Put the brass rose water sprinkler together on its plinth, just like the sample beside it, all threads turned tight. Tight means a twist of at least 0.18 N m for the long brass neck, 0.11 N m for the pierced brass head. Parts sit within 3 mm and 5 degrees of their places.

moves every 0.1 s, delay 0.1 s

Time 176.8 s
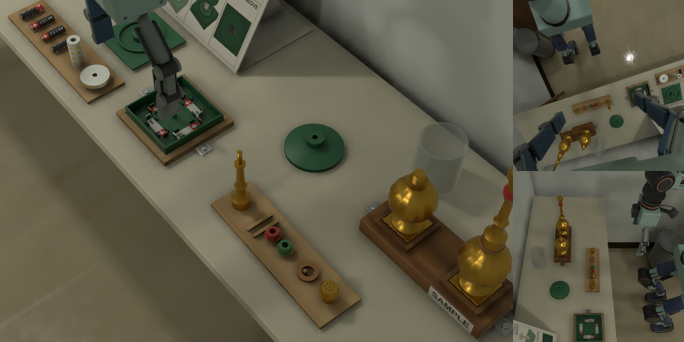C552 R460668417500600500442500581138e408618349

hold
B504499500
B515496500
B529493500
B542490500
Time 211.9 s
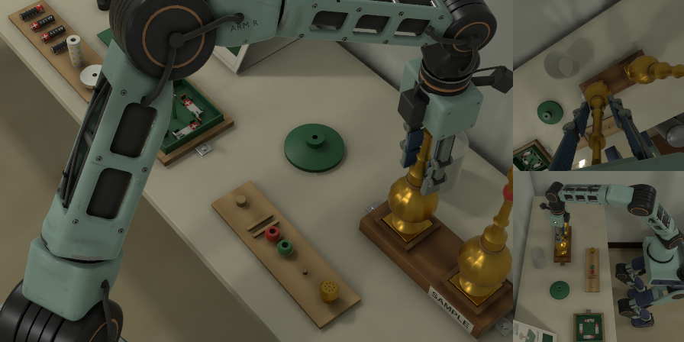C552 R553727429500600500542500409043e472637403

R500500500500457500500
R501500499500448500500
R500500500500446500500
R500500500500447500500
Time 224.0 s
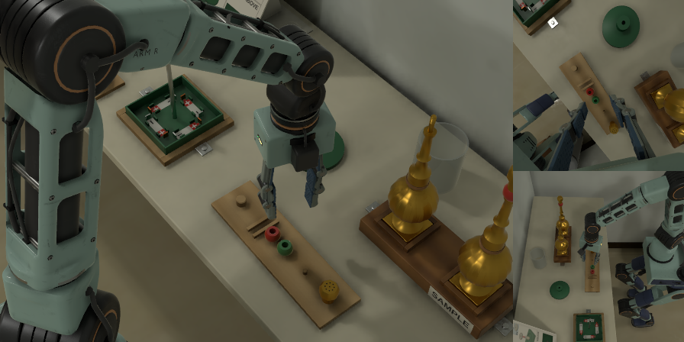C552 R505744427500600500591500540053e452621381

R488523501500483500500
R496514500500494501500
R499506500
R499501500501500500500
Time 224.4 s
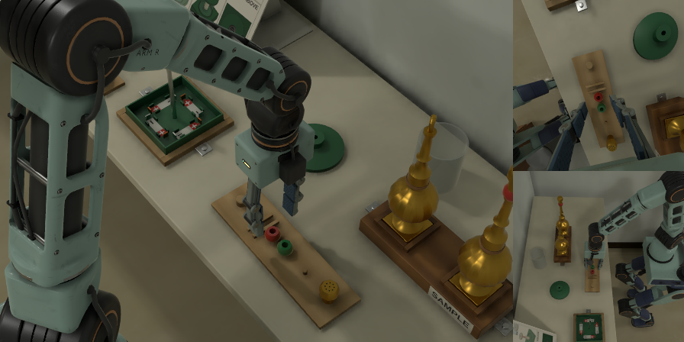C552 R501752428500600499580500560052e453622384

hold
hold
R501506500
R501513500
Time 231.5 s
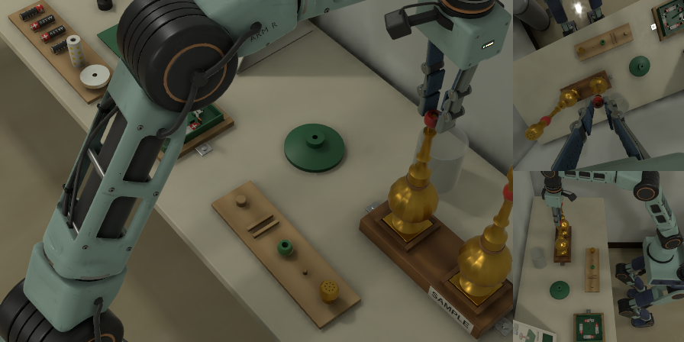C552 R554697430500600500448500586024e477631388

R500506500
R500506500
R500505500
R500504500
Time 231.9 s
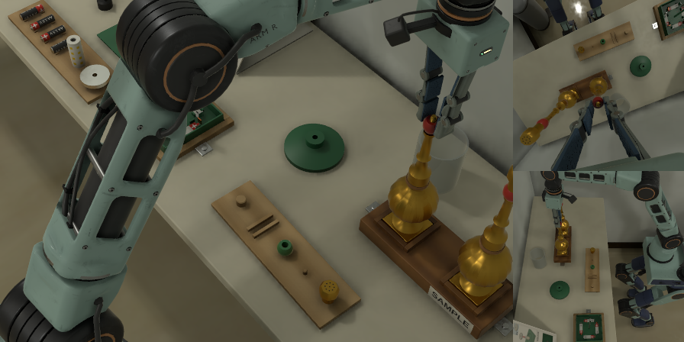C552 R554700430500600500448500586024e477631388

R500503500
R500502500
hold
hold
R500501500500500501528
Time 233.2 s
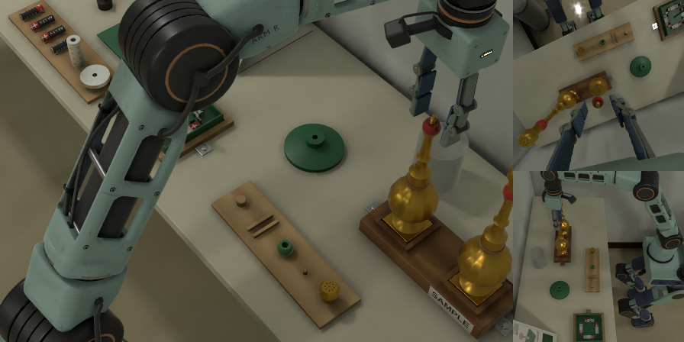C552 R554700430500600500448500586052e477631388

R491490494500492500500
R486498487500485500500
R480509480500477500500
R476521476500470500500
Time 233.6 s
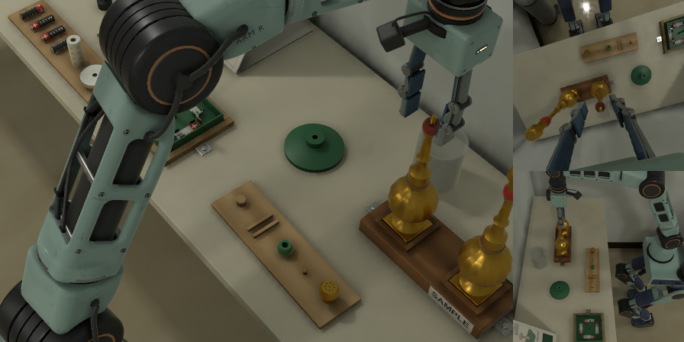C552 R549697426500600500435500576052e473628385

R475531474500464500500
R475537476500461500500
R476541477500461500500
R475542479500461500500
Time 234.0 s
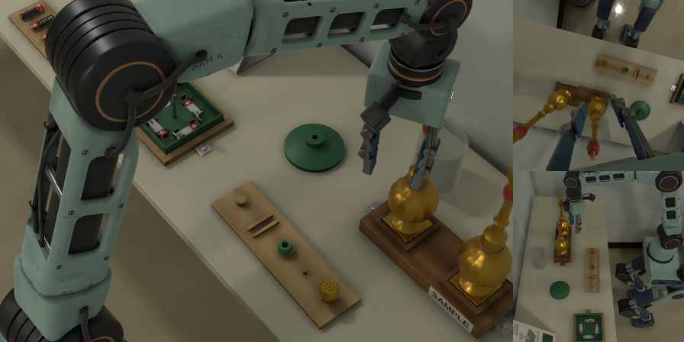C552 R539711416500600500405500531052e464622375

R476542479500461500500
R476541479500462500500
R477542480500463501500
R479542482499467500500
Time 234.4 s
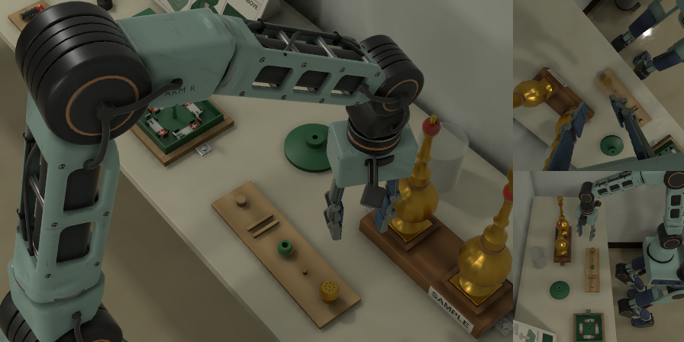C552 R528730406500600501404500473052e459620369

R483541486500472500500
R488534491500481500500
R494526495500490500500
R497516498
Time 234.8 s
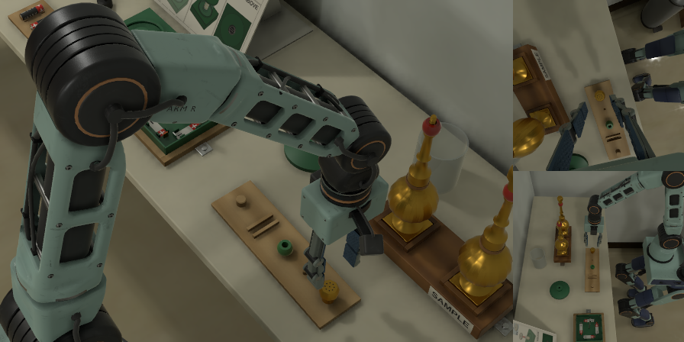C552 R522747401500600500419500441052e461620369

hold
hold
hold
hold
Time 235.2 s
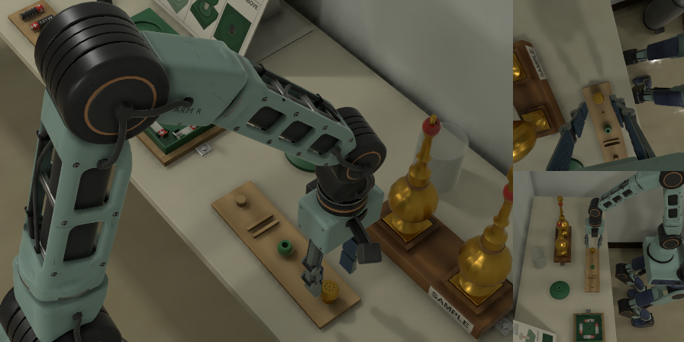C552 R521749400500600500420500440052e463621370

R500507500
R500515500499500500500
R500521499
R500522499
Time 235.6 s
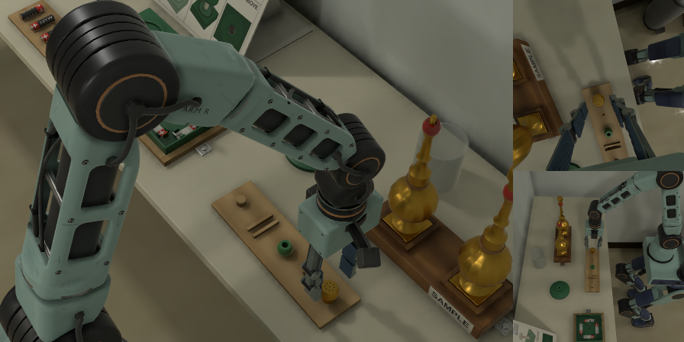C552 R521754401500600499420500440052e465622372

R500519499
R500514500
R500507500
hold
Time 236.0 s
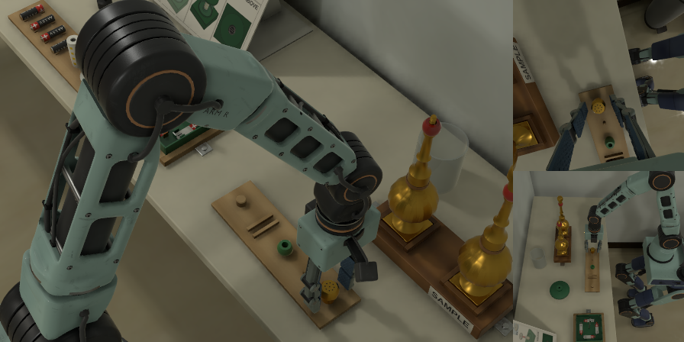C552 R521761400500600499420499440052e470624375

hold
R500500500500500500460
R500500500500500500460
R500500500500500500460
R500500500500500500460
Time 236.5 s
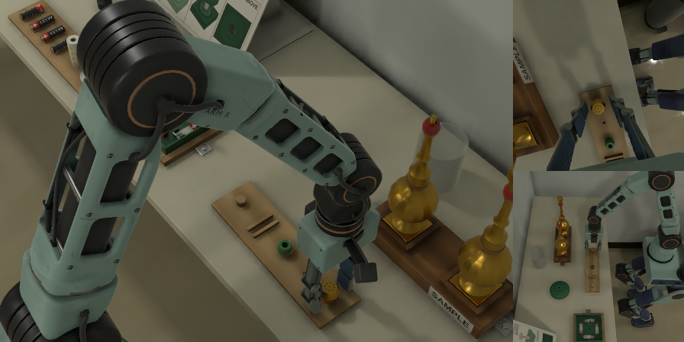C552 R521761400500600499420500440045e470624375

R500500500500500500467
hold
hold
hold
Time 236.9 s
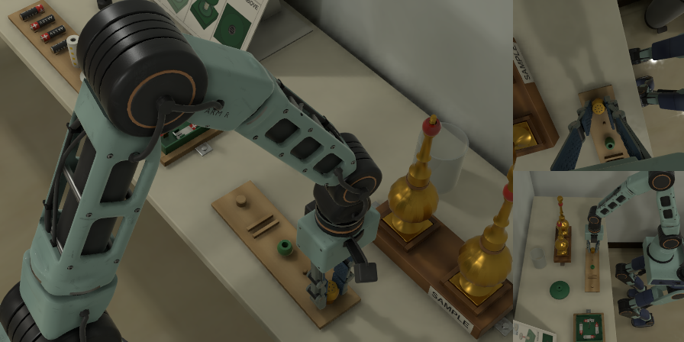C552 R521761400500600500420500440028e470624375

R500492500
R501481501500499500500
R503468503500495500500
R506460506500491500500
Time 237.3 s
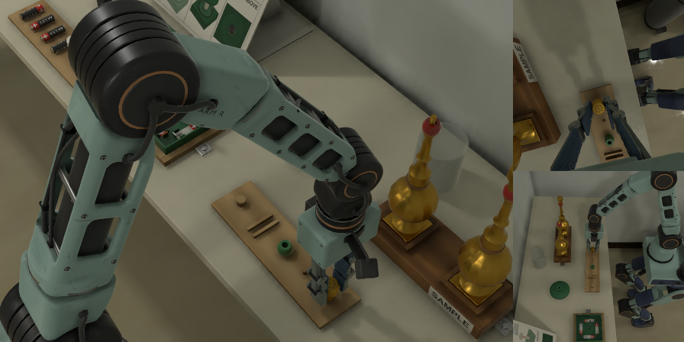C552 R522757400500600500421500439028e468623374

R510454510500484501500
R513453513500478501500
R516453516500474501500
R517452517500472500500
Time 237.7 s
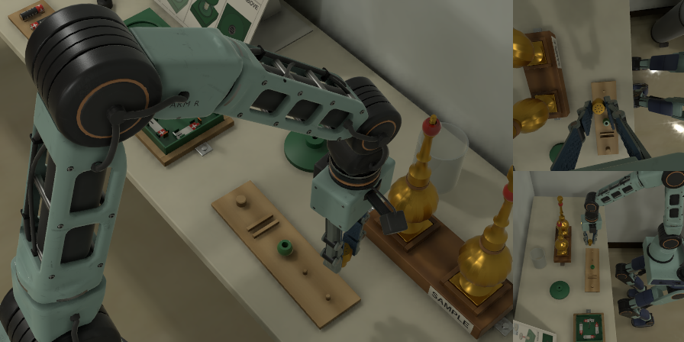C552 R525738404500600500436500423028e461620369

R518453518500471500500
R519453518500471500500
R519454519500470501500
R520455519500470501500
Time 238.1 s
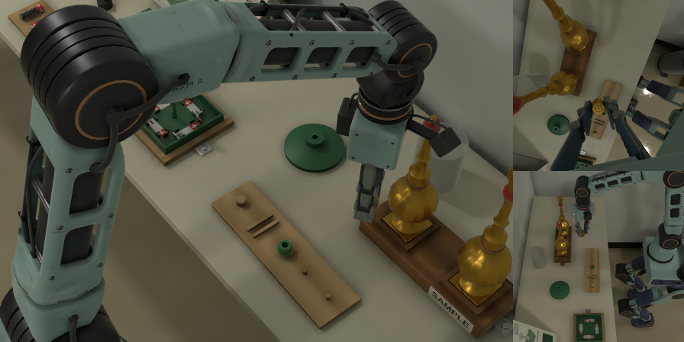C552 R533717412500600500474500403028e461620369

R521455520500469500500e515506512
R521457520501469500500e517508514
R521460520501469500500
R520468518500472500500
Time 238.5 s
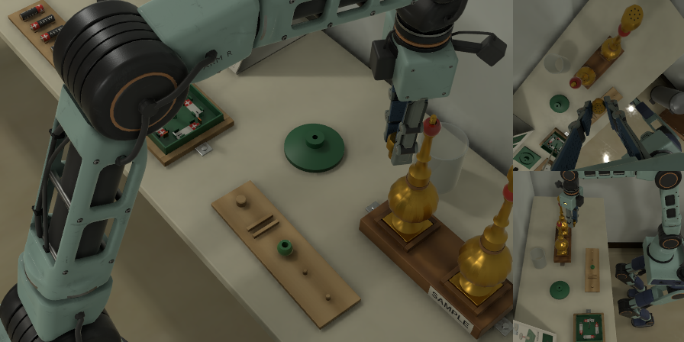C552 R541697420500600500520500402028e468623373

R517481515500478500500e530512500
R513492512500484500500e533512488
R510500506501490500500e525509487
R505507504501495500500e513505492
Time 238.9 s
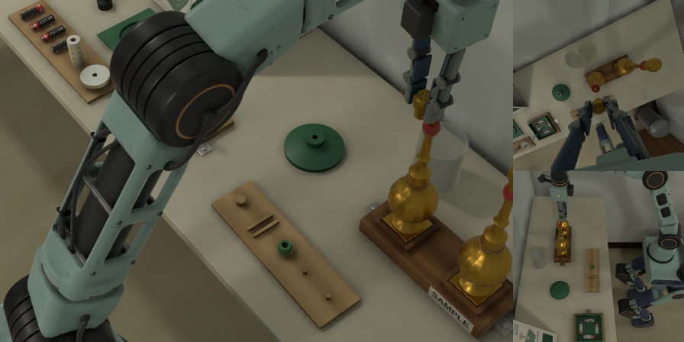C552 R549687427500600499551499414028e480628374

R502509502e505502496
hold
R500501500
hold
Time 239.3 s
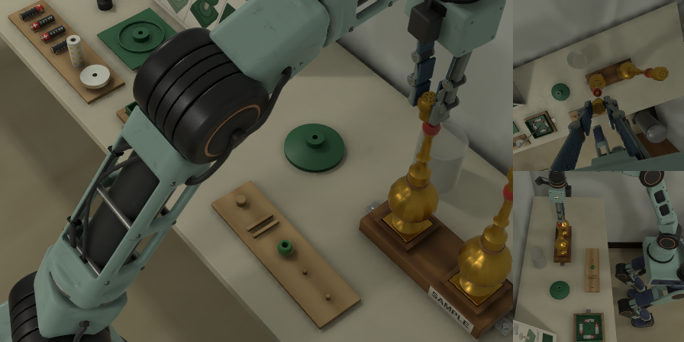C552 R550690428500600500555500417028e483629372

hold
R501501501
R503501502
R505501503
R505501503
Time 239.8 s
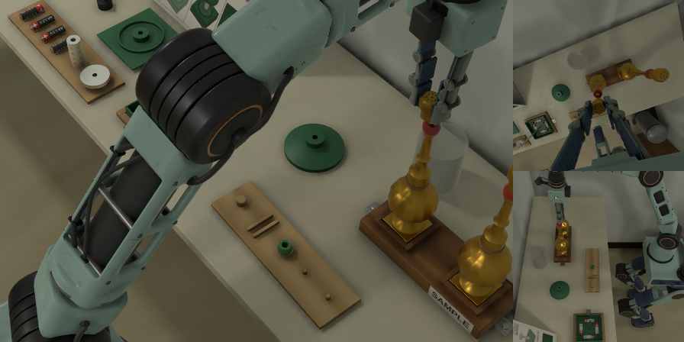C552 R551690428500600500555500417028e484630372

R504501503
R504501503
R503503502
R502504501
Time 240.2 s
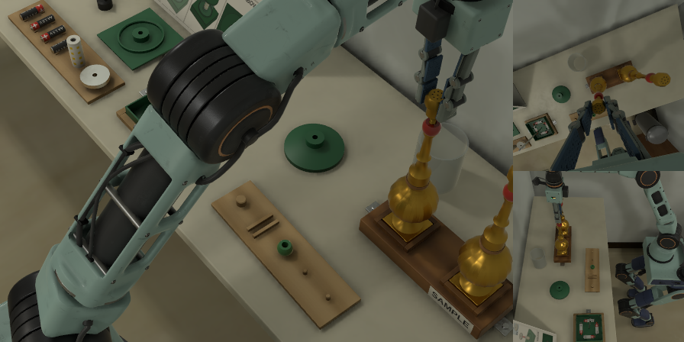C552 R553691430500600500555500417028e486631373

R501505500
R500505500
R500505500
R500504500
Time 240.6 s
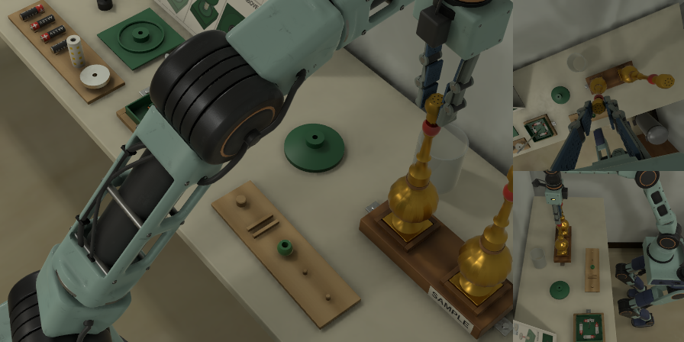C552 R553693430500600500555500417028e486632373

R500504500
hold
hold
R500502500500523501500
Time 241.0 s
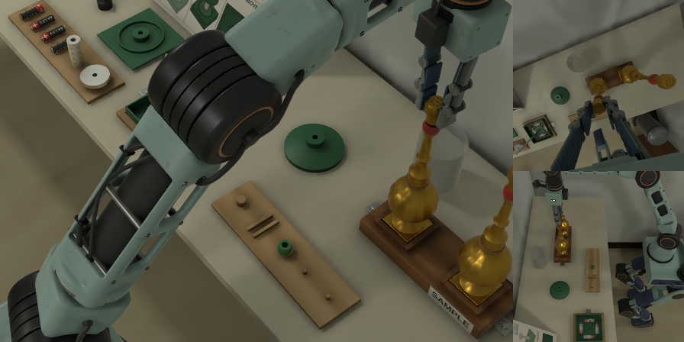C552 R553694430500600500555500417028e486631373

R500502500500546500500
R500502500500555500500
R500502500500555500500
R500502500500556500500
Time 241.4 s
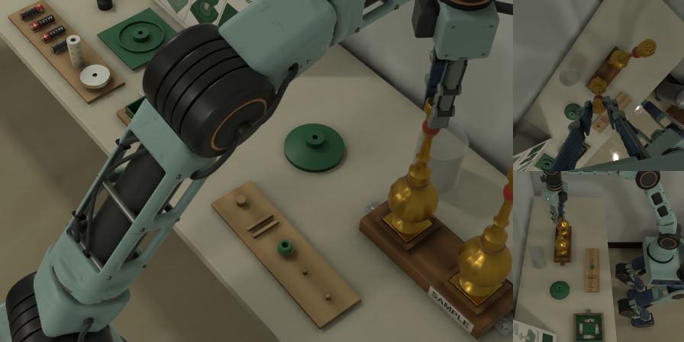C552 R553694430500600500494500400028e485631375

R500502500500556500500
R500502501500556500500
R500502501500556500500
R500502500500556500500
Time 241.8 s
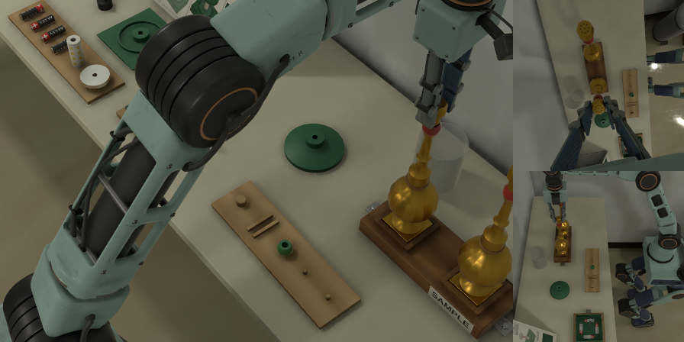C552 R553694430500600500422500438028e483631377

R500503500500556500500
R500502501499557500500
R500502501499556500500
R500503500500556500500
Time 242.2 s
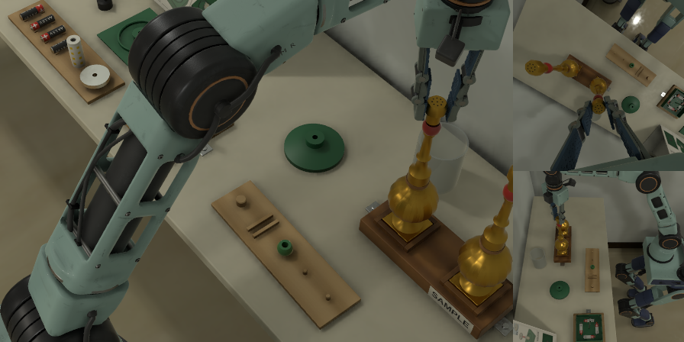C552 R553694430500600500401500516028e481630380

R500503500500555500500
R500503501499556500500
R500502501499557500500
R500503500500557500500
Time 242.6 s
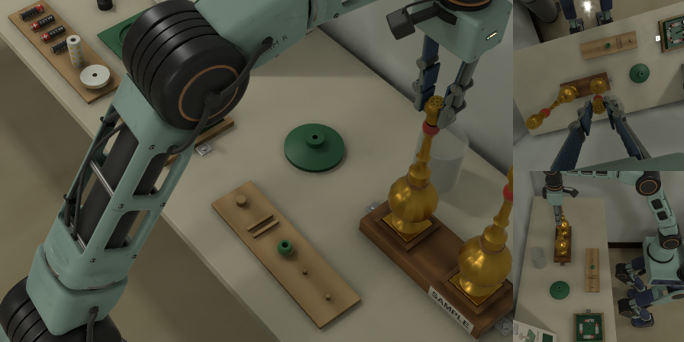C552 R553694430500600500445500584028e479630382

R500503500500556500500
R501503500499556500500
R501502500499556501500
R500503500499557501500
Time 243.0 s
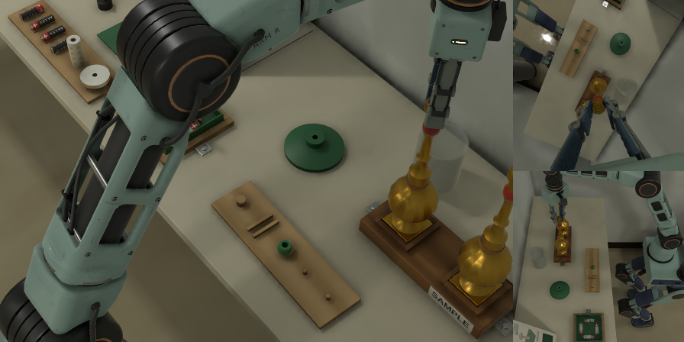C552 R553694430500600500525500597028e477630385

R500503500499556500500
R500503500499556500500
R501502500499556500500
R500502500499556500500
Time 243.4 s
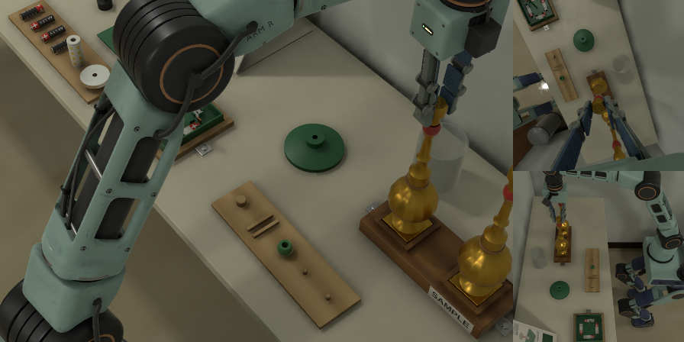C552 R553694430500600500588500547028e476631388

R500502500499557500500
R500502500500556501500
R500502500500556501500
R500502500500556501500
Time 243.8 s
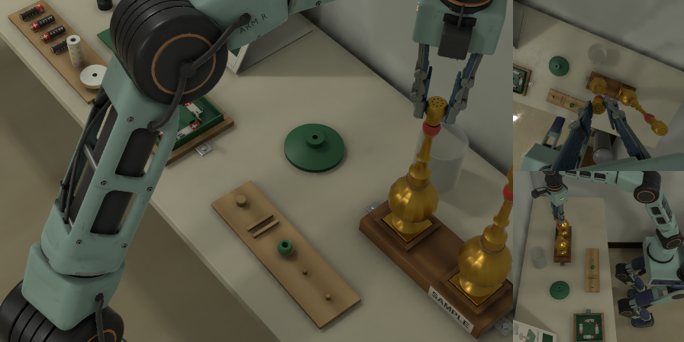C552 R553694430500600500594500465028e475631390

R500502500499553500500
R500503500500540501500
R500503500500526501500e496507517
R500503500500519501513e491513531
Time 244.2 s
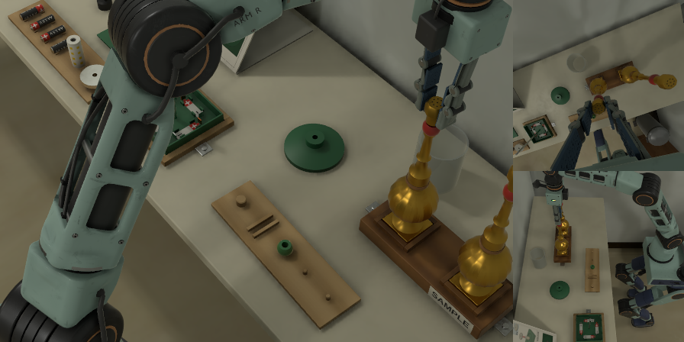C552 R553694430500600500552500414028e473632393

R499503501499512500500e492513528
R500501501
hold
hold
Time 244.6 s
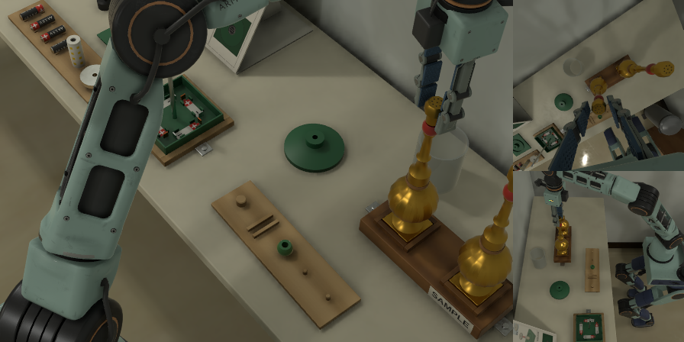C552 R553694430500600500539500408041e470636403

R500500500500484500500
R500500500500463500500
R500500499500451500500
R500500500500448500500
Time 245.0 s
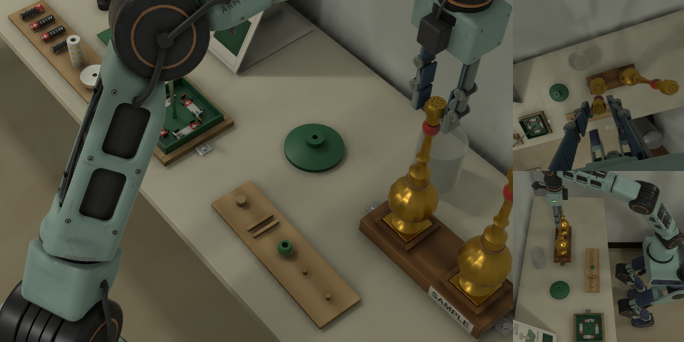C552 R553695430500600500569500427041e471635401

R500500500500448500500
R500500500501448501500
R500499500501448501500
R500500500500448500500
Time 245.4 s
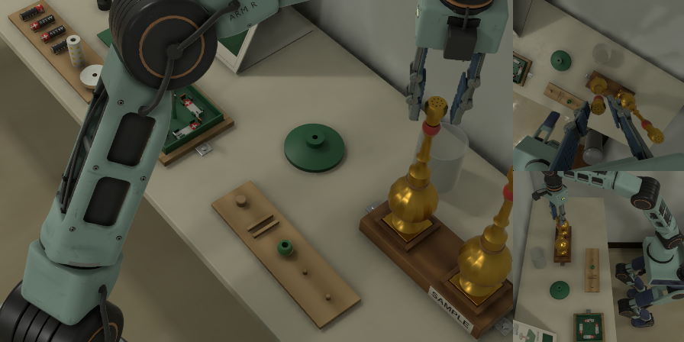C552 R553695430499600500600501497041e472634397

R499500501500448500500
R500500500500448500500
R501500499501448500500
R500500500501448500500
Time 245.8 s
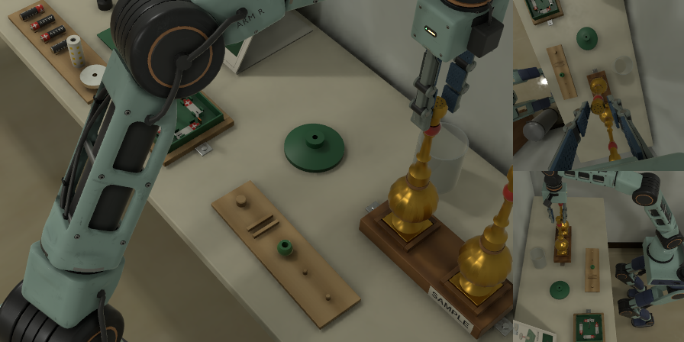C552 R553694430500600500573500569041e474632393

R500500500500448500500e501498496
R500500500500449500500
R499500501500448500500
R500499500500448500500
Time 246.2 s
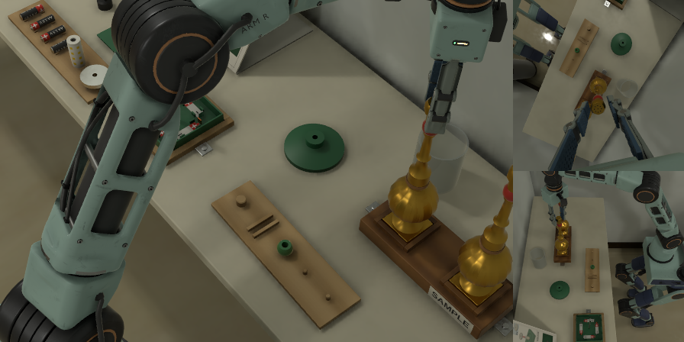C552 R553695430500600500503500600041e475631391

R500500500500448500500
R500500500500448500500
R500500500500448501500
R500500500500448501500
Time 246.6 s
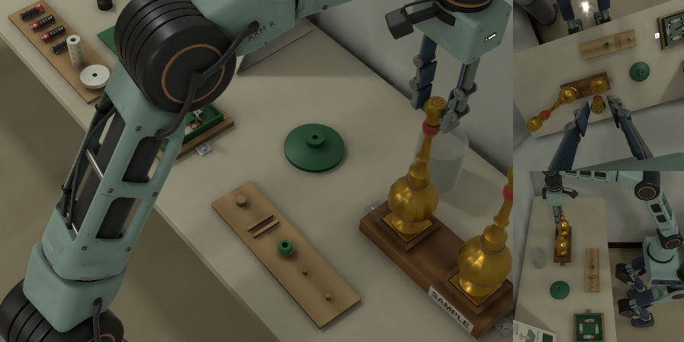C552 R553694430500600500432500573041e476631388

R501500500500448500500
R500500499501447500500
R499500500501447500500
R500500500500449500500
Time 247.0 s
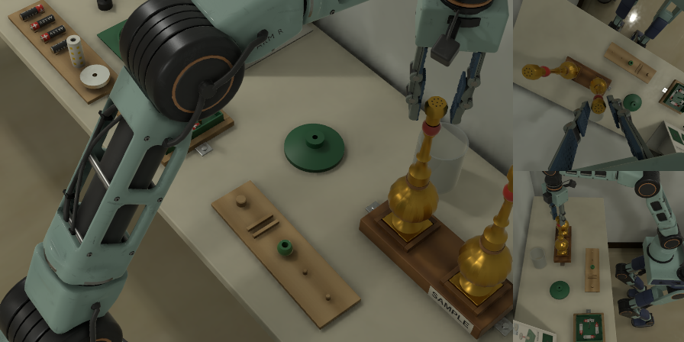C552 R553694430500600500400500502041e478630385

R500499500500449500500
R500500500500448500500
R500500500500448500500
R500500500500449500500
